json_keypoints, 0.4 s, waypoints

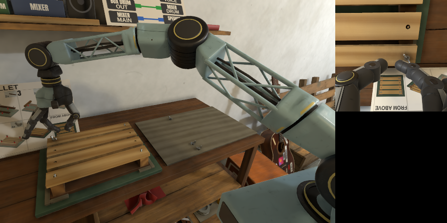R 651 643 146, 1 1 -100, -12 99 1, 13, tips 0 -19 175, 30 112 167, 0 17 178, -30 113 166. Base. Camera -59 470 546, 84 -32 -45, -33 -94 6
{"arm": {"points": [650.1, 642.3, 266.1, 653.2, 627.1, 146.0, 649.4, 659.4, 146.3], "thumb": [0.0, -18.6, 175.1], "index": [30.3, 112.3, 166.5], "middle": [0.0, 17.3, 177.6], "ring": [-30.3, 112.7, 166.4]}, "base": [0.0, 0.0, 0.000]}

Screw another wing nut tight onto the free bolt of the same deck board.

{"arm": {"points": [659.4, 510.2, 268.5, 663.1, 492.3, 148.5, 658.0, 529.0, 148.5], "thumb": [0.0, -20.7, 175.9], "index": [30.3, 123.3, 157.5], "middle": [0.0, 19.2, 177.8], "ring": [-30.3, 125.8, 155.8]}}
